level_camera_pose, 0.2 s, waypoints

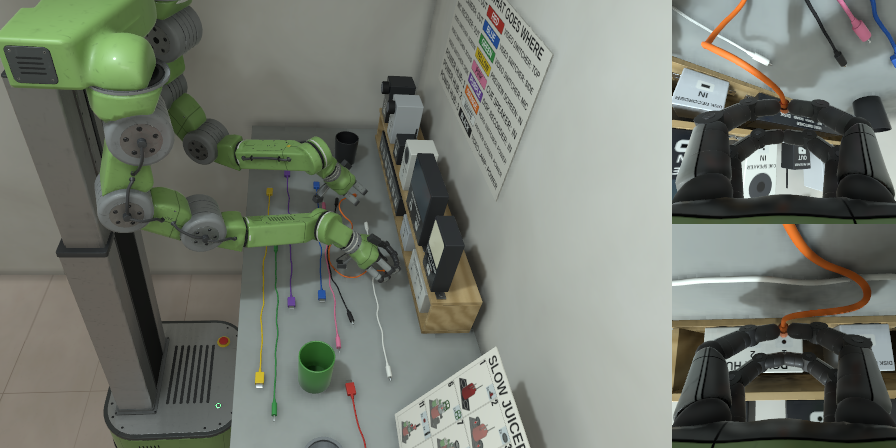R 248 1028 955, 80 60 6, -8 0 100, 6, tips 18 -11 131, 18 11 131, -18 5 132, -18 -5 132. L 137 948 1165, 50 76 41, -63 0 78, 6, tips 19 11 130, 18 -11 130, -18 -6 129, -18 6 129. Base. Camera 1070, 6 68 73, 100 -9 0
R562757489580560506492500600006t500500500i500500500m500500500r500500500 L534737541550576541437500578006t500500500i500500500m500500500r500500500 B500500500

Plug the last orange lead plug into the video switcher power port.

R563756489580560507491500600000t500508495i501486492m500484490r500516490 L534737541550576541437500578000t500493496i500511494m500509494r500491494
